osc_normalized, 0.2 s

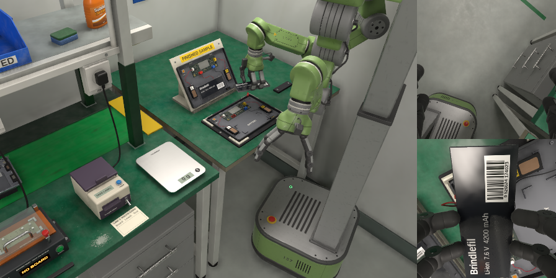R 391 -2 872, 0 0 -100, -78 63 0, 48, tips 18 -32 133, 18 31 132, -18 31 132, -18 -32 133. L 58 508 1012, -3 38 -93, 93 34 11, 126, tips 18 74 147, 18 -74 147, -18 -74 147, -18 74 147. Base. Camera -132 1280 1746, 37 -66 -65, -86 -51 3

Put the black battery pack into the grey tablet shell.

[-0.034, 0.305, -0.014, 0.010, 0.005, 0.191, 0.48, 0.000, 0.000, 0.000, 0.000, 0.000, 0.000, 0.000, 0.000, 0.000, 0.000, 0.000, 0.000, 0.000, 0.000, 0.000, 0.000, 0.000, 0.000, -1.00, 0.000, 0.000, 0.000, 0.000, 0.000, 0.000, 0.000, 0.000, 0.000, 0.000, 0.000, 0.000, 0.000, 0.000, 0.000]
